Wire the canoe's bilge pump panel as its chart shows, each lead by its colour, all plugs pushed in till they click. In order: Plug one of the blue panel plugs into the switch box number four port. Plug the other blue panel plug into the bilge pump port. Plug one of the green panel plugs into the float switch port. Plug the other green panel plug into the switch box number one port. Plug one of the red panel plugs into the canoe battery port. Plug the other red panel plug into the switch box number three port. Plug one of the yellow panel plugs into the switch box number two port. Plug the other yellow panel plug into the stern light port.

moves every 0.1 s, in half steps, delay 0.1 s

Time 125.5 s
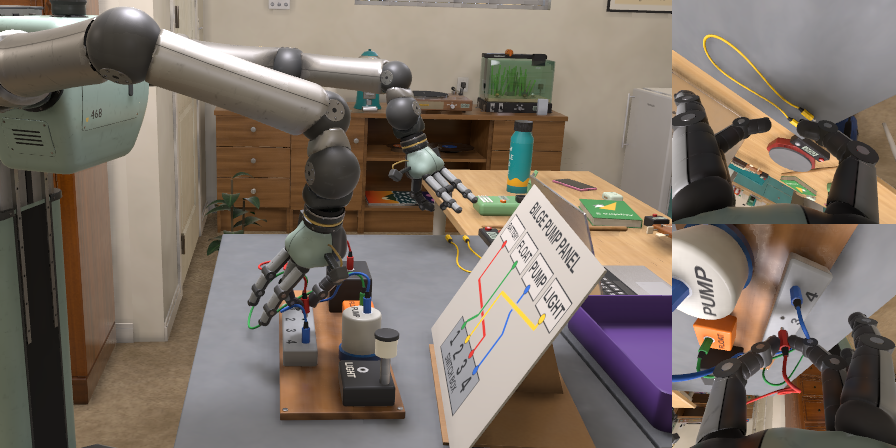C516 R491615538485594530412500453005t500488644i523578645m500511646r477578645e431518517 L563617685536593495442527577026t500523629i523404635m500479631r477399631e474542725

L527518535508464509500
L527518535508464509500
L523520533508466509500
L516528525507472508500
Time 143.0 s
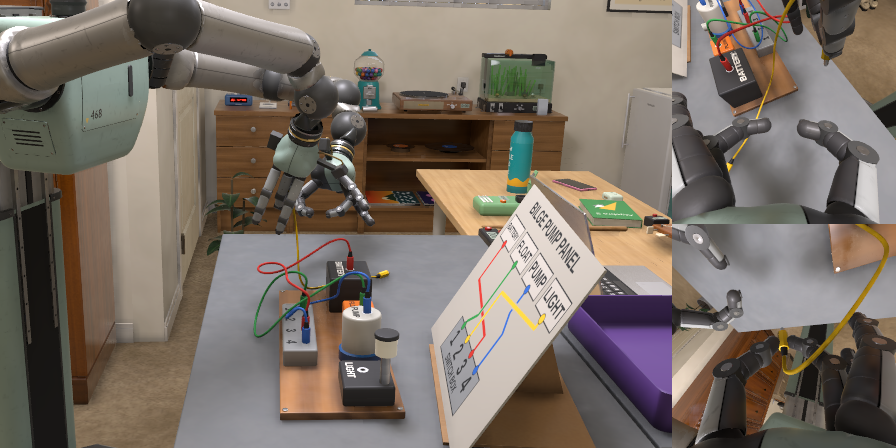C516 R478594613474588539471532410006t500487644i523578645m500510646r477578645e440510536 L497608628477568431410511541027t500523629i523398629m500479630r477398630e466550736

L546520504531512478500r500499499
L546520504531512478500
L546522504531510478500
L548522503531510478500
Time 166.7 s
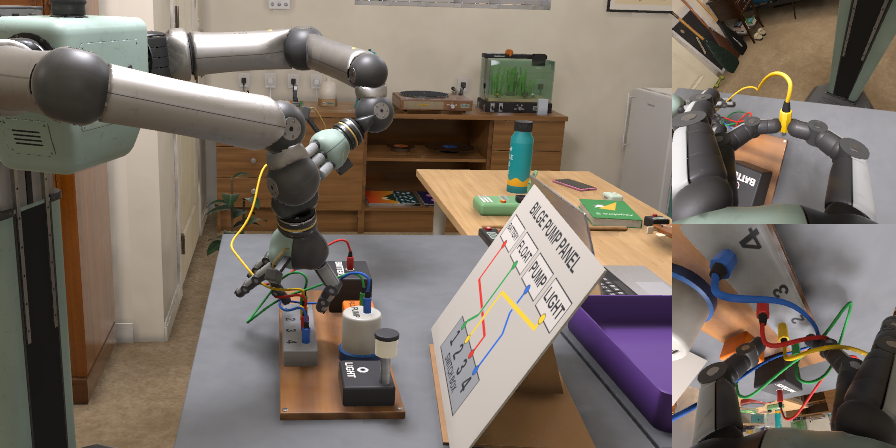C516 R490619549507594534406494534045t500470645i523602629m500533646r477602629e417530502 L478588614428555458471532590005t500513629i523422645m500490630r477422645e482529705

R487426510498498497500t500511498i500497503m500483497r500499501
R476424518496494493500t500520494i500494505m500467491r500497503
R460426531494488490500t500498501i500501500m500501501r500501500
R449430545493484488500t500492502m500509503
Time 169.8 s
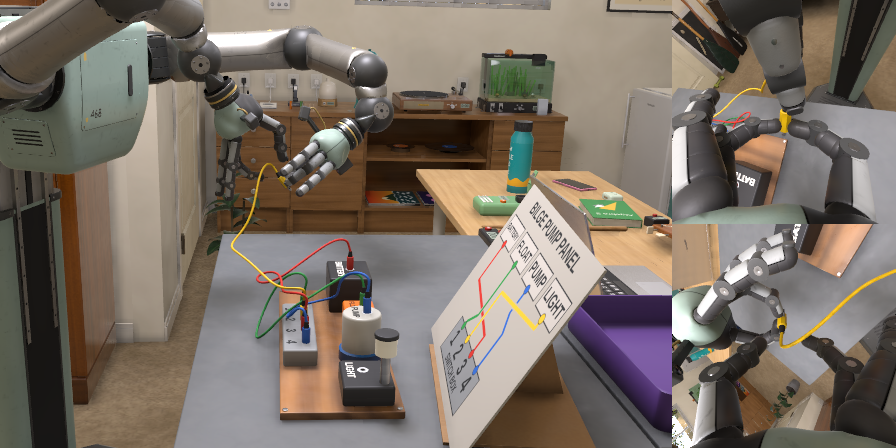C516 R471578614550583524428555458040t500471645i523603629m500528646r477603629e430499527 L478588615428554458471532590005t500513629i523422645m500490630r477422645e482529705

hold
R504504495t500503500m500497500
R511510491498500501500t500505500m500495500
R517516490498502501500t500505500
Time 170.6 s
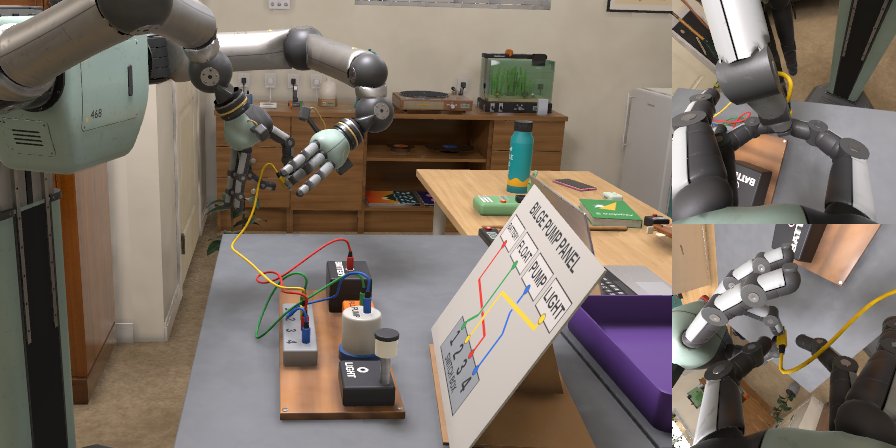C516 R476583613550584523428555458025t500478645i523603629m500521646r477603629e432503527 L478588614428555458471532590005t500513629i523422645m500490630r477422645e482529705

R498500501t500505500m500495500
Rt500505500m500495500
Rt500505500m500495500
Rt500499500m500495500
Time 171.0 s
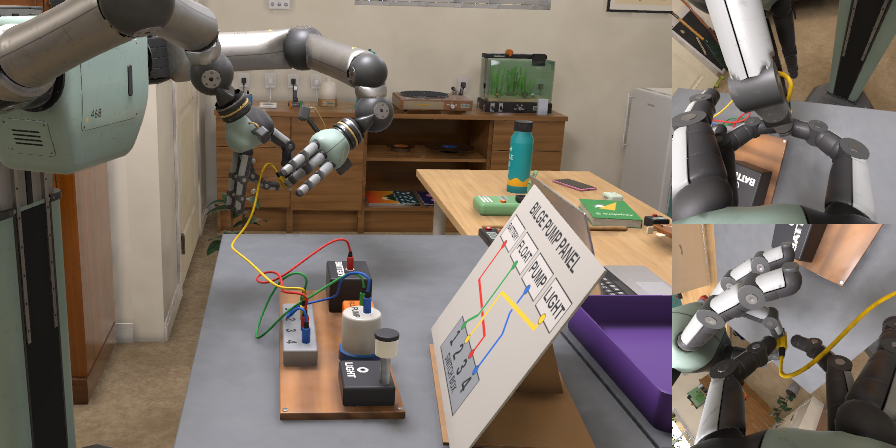C516 R476584613550584523428555458014t500483645i523603629m500514646r477603629e433504527 L478588615428555458471532590005t500513629i523422645m500490630r477422645e482529705

Rt500499500m500495500
Rm500495500
Rm500495500
Rt500507498i500499501m500491496r500499501
Rt500518493i500496504m500477487r500496503
Rt500525488i500494505m500467478r500493506
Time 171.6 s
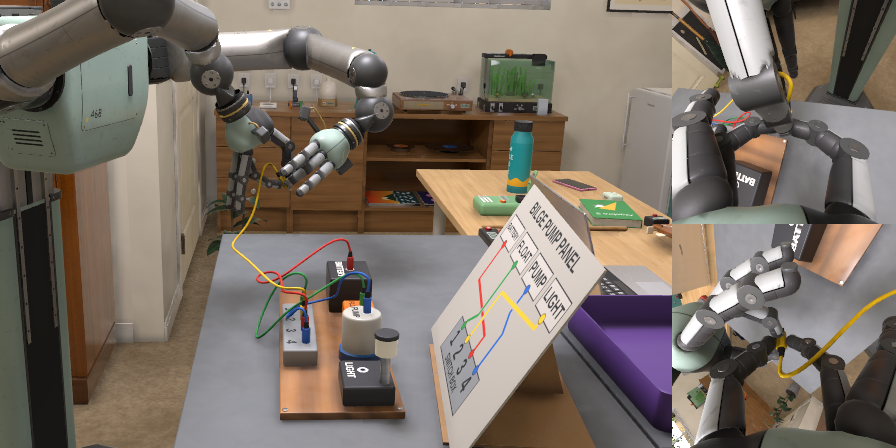C516 R476584613550584523428555458008t500483645i523602629m500509646r477602629e433504527 L478588615428554458471532590005t500513629i523422645m500490630r477422645e482529705

Rt500525488i500494505m500467478r500494505
Rt500525488i500494505m500466478r500494505
Rt500525487i500494505m500465477r500494505
Ri500493505m500465476r500493505
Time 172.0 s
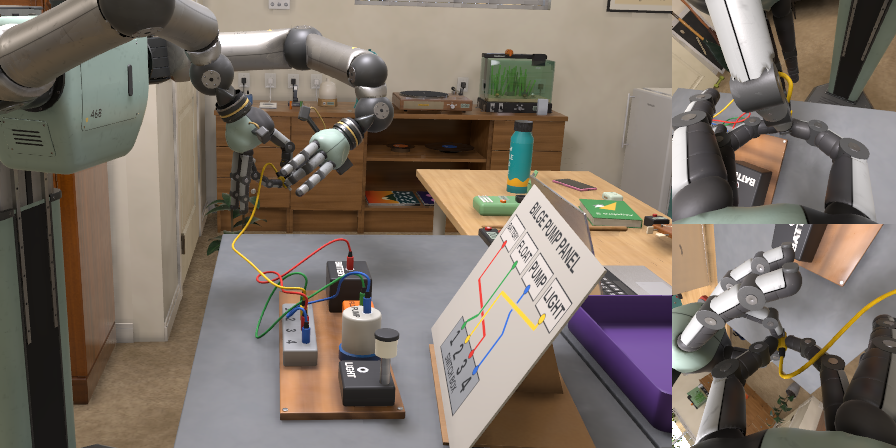C516 R477584613550584523428555458006t500485645i523596635m500508646r477596635e433504527 L478588615428555458471532590005t500513629i523422645m500490630r477422645e482529705

Rt500526486m500464475
Rm500463474 Lt500488494m500524480
Rt500527485i500496502m500462473 Lt500496498m500510494
Ri500495503 Lt500501500m500501500
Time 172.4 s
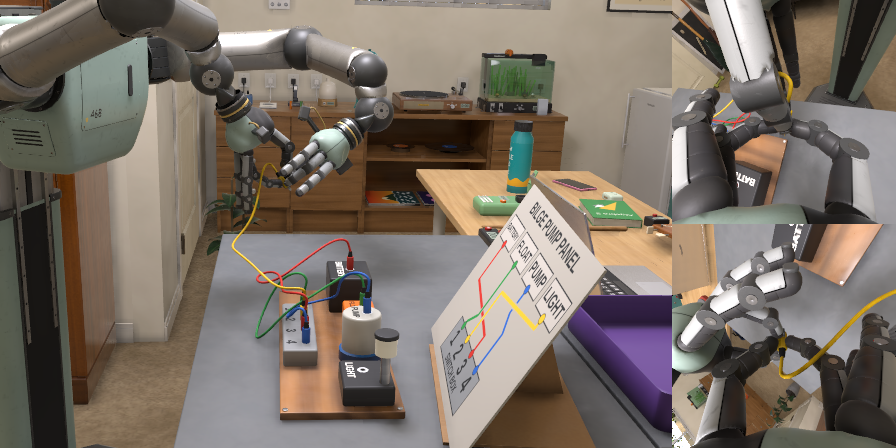C516 R477584613550584523428555458006t500485644i523589640m500508646r477586642e433504527 L478588615428555458471532590005t500513629i523422645m500490630r477422645e482529705

Rt500528484i500495503m500461471 Lm500499500
Ri500495502m500460471 Lt500501500
Rt500529484i500497501m500459470 L500498500m500499500
Rt500529483i500497501m500459469 L505498502t500503499m500497499
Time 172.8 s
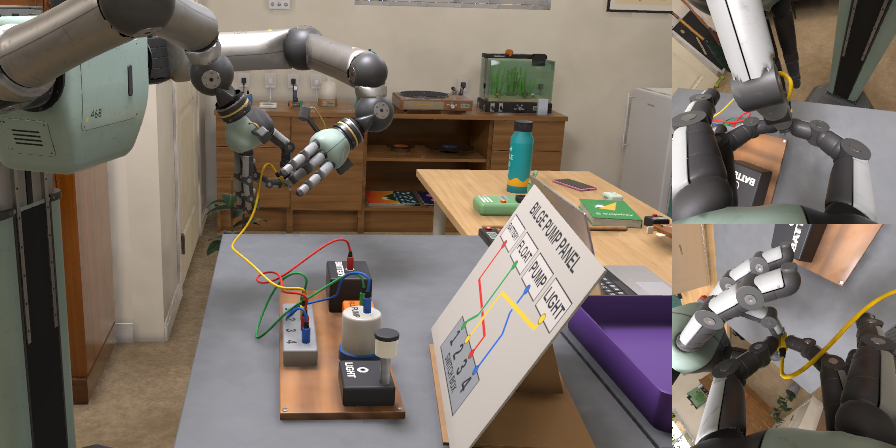C516 R476584613550584523428555458005t500485644i523583643m500508646r477586642e433504527 L478588615428555458471532590009t500515629i523422645m500488631r477422645e482529705

Rt500530483i500496502m500458468 L517496506t500507499i500492496m500492499r500492496
Rt500530482m500458467 L529492511t500509500i500486492m500491500r500487493
R501498493500504500500 L544486509503496496500t500506500i500486492r500486492e500458472
R503496485503510501500 L557482507506490494500i500487492r500487491e499454470
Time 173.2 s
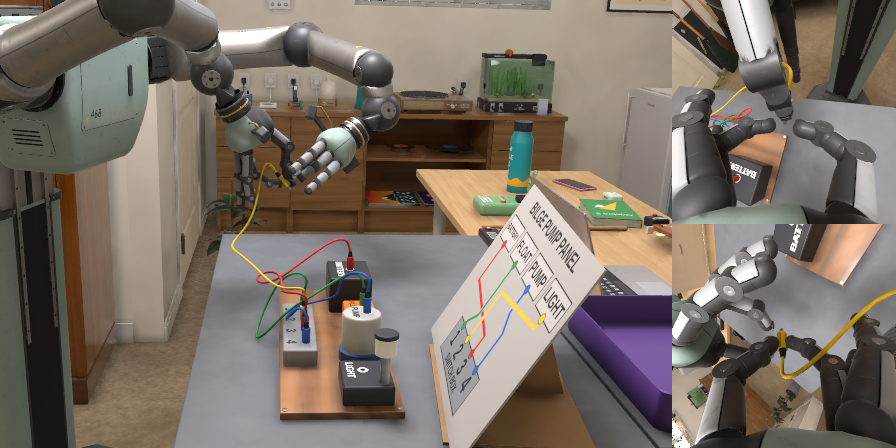C516 R476584613550584523428555458005t500486644i523579645m500508646r477586642e433504527 L483587616428554458471532590020t500520628i523416642m500482630r477415641e482526702

R506492474506518499500 L566474499509484492500t500501500i500490493m500499500r500489492
R510490465509524500500 L573470491512478489500i500491493r500492494
R512488456511532499500 L575468483517472486500r500494496
R514484451512536498500 L575466478519470485500i500496497
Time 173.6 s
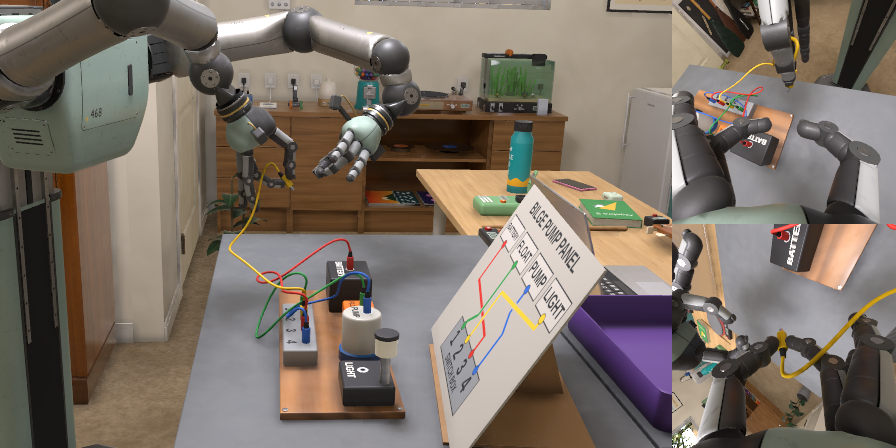C516 R478583608553583520423556469005t500486644i523578645m500509646r477586642e431503524 L498582616436561453463529588026t500523628i523401632m500479631r477401632e482518697

R515484450513536499500e479496475 L574466477516470484500
R517486449513538499500e480496477 L573466475516470484500
R517486449512538498500e482500480 L573466475518468483500r500498498e494466453
R517486449512536498500e485500481 L572466478518470483500r500498498e489464449
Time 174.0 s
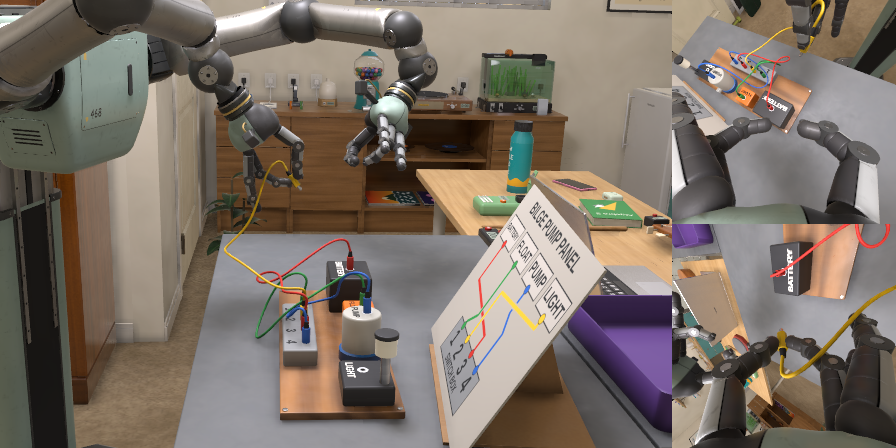C516 R482580597558581513419559497005t500486644i523578645m500509646r477586642e426502519 L515575611455574450446522581026t500523628i523397629m500479631r477399631e481512689

R517486449512538498500 L566468479516472484500
R518486451513538499500e483486491 L554474481513476486500
R518486451513536499500e478476494 L539482487509482491500
R518486451512536498500e482484492 L524488493506490494500r500497497
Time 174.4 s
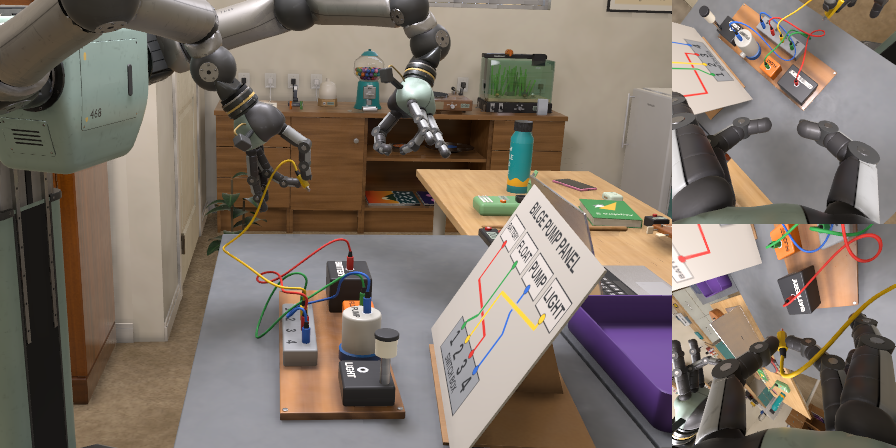C516 R487577584561579503424558529005t500486644i523578645m500509646r477586642e421499516 L532569606475584452432520570026t500523628i523397629m500479631r477399631e479506676

R516486452512538498500e487488493 L510494497503496496500
R517488449512538500500e486478499
R518488451512536500500e487482501
R516488452512536498500e491494496
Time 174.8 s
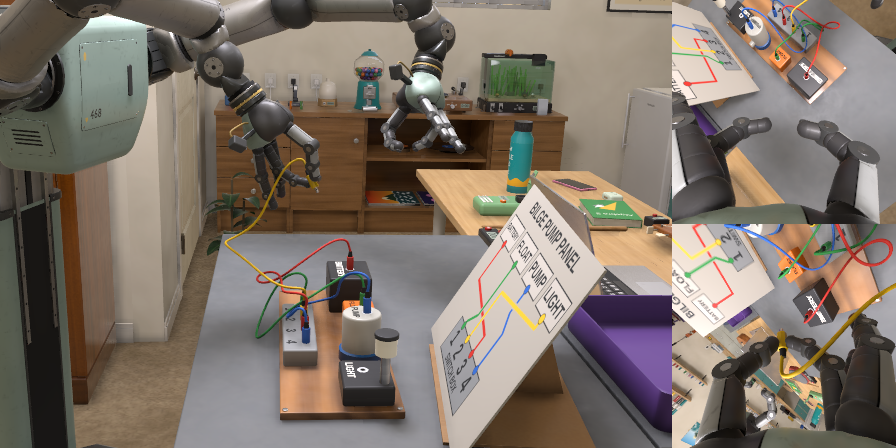C516 R491575574562579495434555551005t500486644i523578645m500509646r477586642e418496515 L534568605478585453430520569026t500523628i523397629m500479631r477399631e478505674

R516488452512538498500e494494497
R517488449512538498500e491482505
R518488451512536498500e493486504
R518488451513536499500e498496501
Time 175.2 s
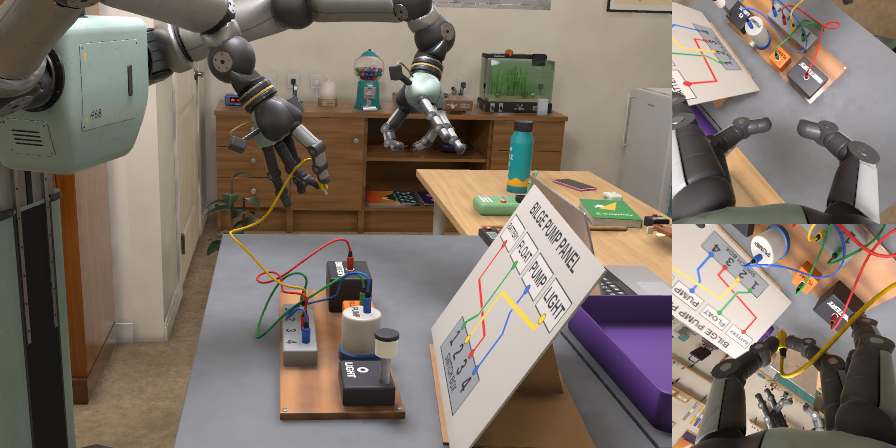C516 R495572561559579484455549575005t500486644i523578645m500509646r477586642e415492515 L534568605478585453430520569026t500523628i523397629m500479631r477399631e479505674

R518490451513538499500e502502499
R518492451512538498500e501494506
R517496453511536499500e502488512
R516502454513536499500e506496510
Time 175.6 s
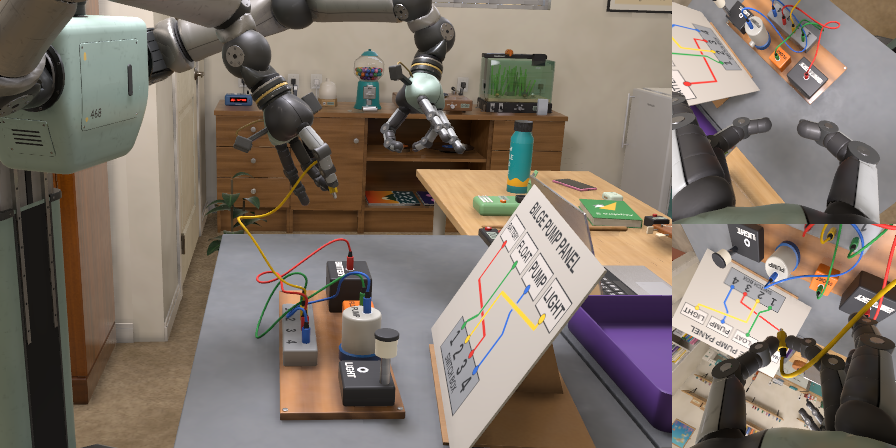C516 R499571552555580477476542588005t500486644i523578645m500509646r477586642e415492515 L534568605478585453430520569026t500523628i523397629m500479631r477399631e479505674

R514512455513538499500
R514522455512538498500
R513528458512536498500
R511534459512536498500
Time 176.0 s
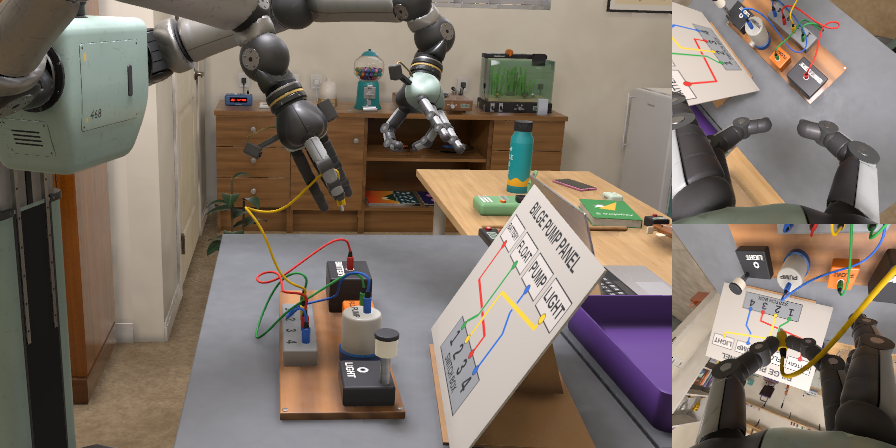C516 R503574541548582470502533594005t500486644i523578645m500509646r477586642e417493516 L534568605478585453430520569026t500523628i523397629m500479631r477399631e478505674

R509534458512538498500
R509534458513538499500
R511534462513536499500
R512536461512536498500e521524504
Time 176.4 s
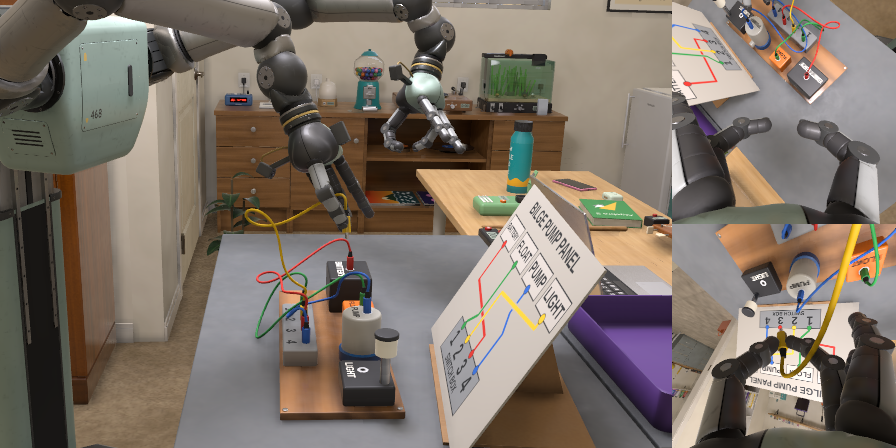C516 R505582531539586466532522592005t500486644i523578645m500509646r477587642e421500515 L534568605478585453430520569026t500523628i523397629m500479631r477399631e478505674

R511536459512536498500
R510534460512536498500
R509536458512536498500
R510536457513536499500
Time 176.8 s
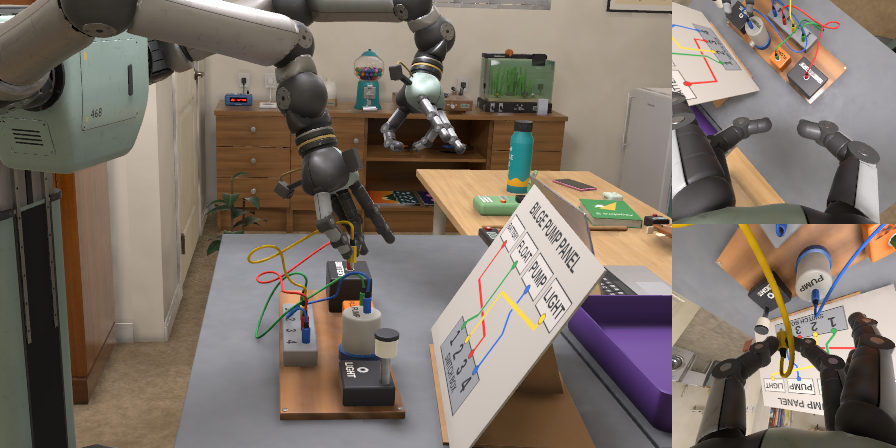C516 R508590523531588465554514583005t500486644i523578645m500509646r477587642e424504516 L534568605478585453430520569026t500523628i523397629m500479631r477399631e479505674

R511536459513536499500
R511536459512536498500
R511536462512536498500
R509538463512534498500
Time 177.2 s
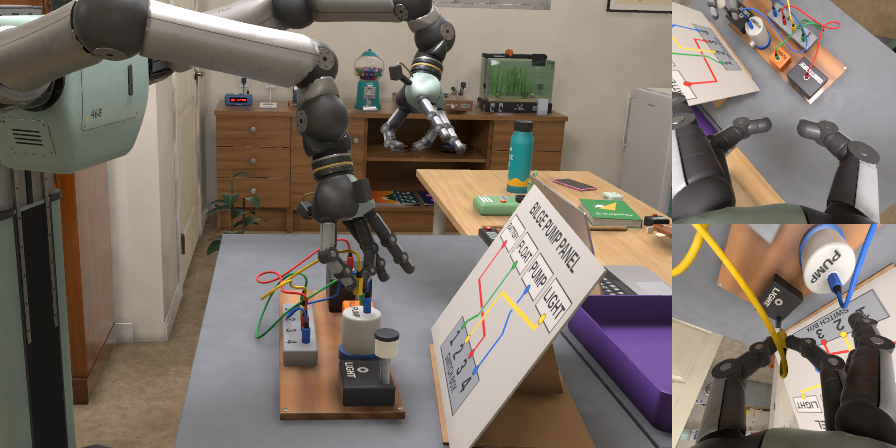C516 R510598513522591466575506566005t500486644i523578645m500509646r477587642e428511516 L534568605478585453430520569026t500523628i523397629m500479631r477399631e479505674

R506542469511528499500
R503544477506520499500
R502544487503512498500
R500540496
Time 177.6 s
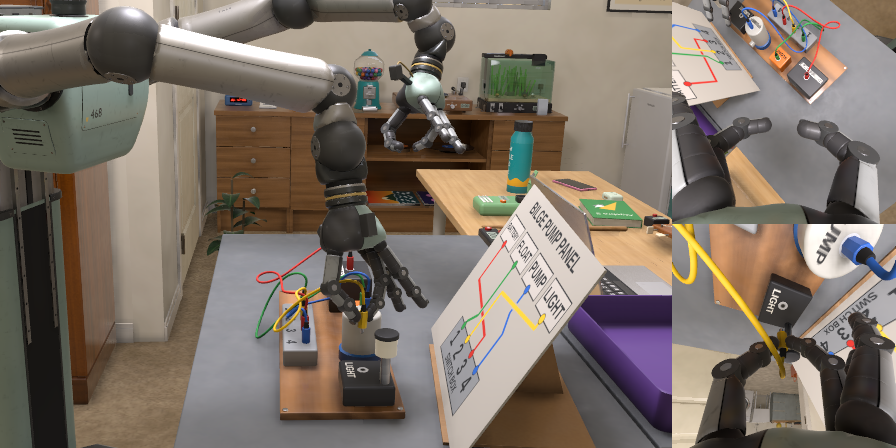C516 R512609506516594469588501548005t500486644i523578645m500509646r477587642e431521517 L534568605478585453430520569026t500523628i523397629m500479631r477399631e479505674

R499530498500502500500
R498520501
Re509504511
R497500502
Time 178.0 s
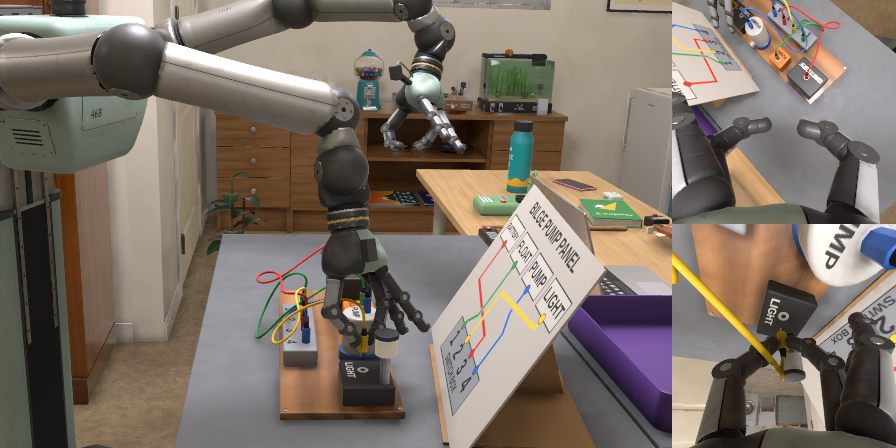C516 R513615505515594470588501547005t500486644i523578645m500509646r477587642e433523518 L534568605478585453430520569026t500523628i523397629m500479631r477399631e479505674

hold
hold
hold
hold
L495500503
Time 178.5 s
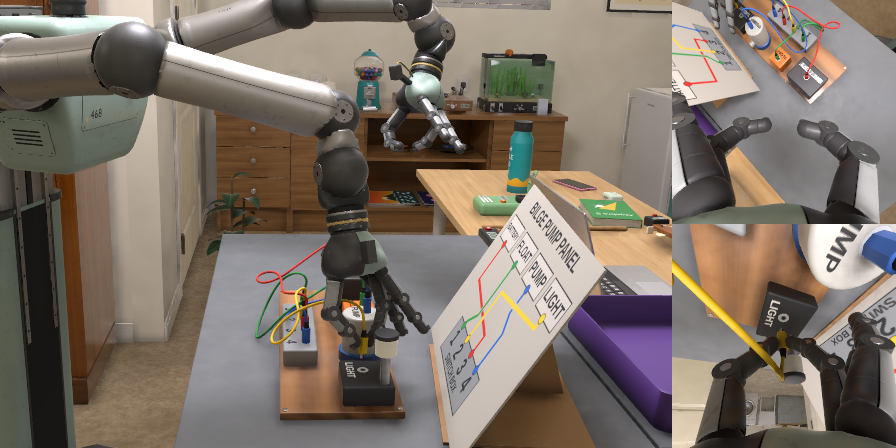C516 R512615505516594469588501547005t500486644i523578645m500509646r477587642e433523518 L534568605478585453430520569026t500523628i523397629m500479631r477399631e479505674

R497498504
hold
hold
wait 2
R497502502501500497500
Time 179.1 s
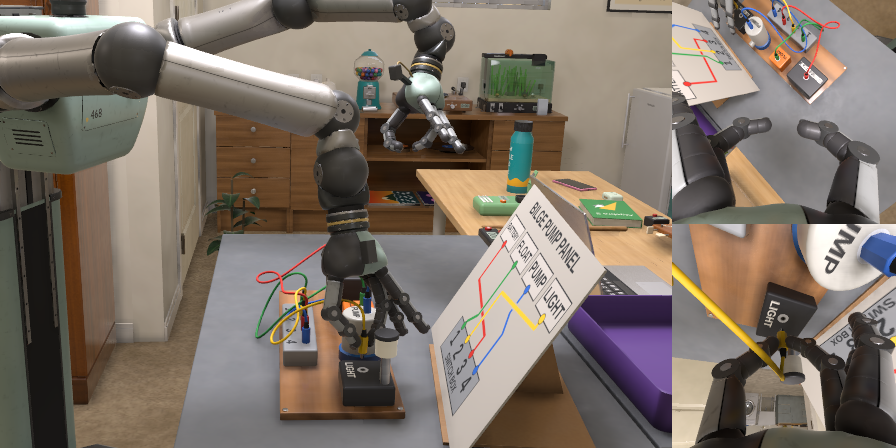C516 R512616505516594469588501547005t500486644i523578645m500509646r477587642e433523518 L534568605478585453430520569026t500523628i523397629m500479631r477399631e479505674

R497506504502500495500
R497508502503500494500
R497508504
R497510504503500496500
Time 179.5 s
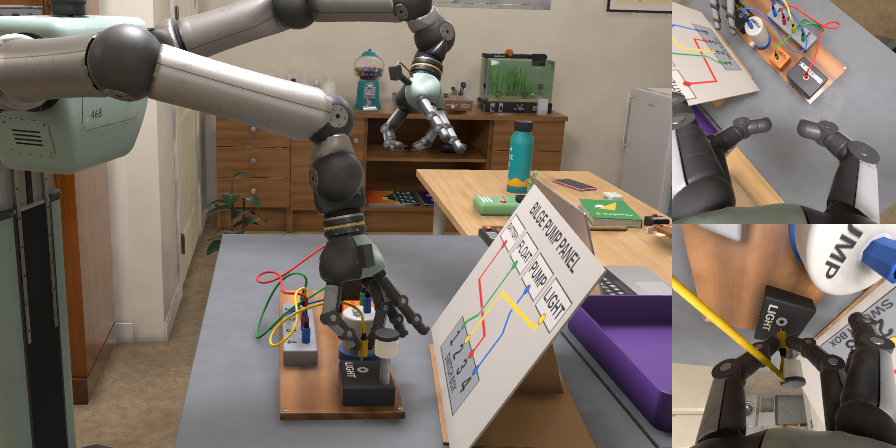C516 R512617506519594471588497547005t500486644i523578645m500509646r477587642e431524516 L534568605478585453430520569026t500523628i523397629m500479631r477399631e479505674

R499510503
R498510501
R498508501
R497508502
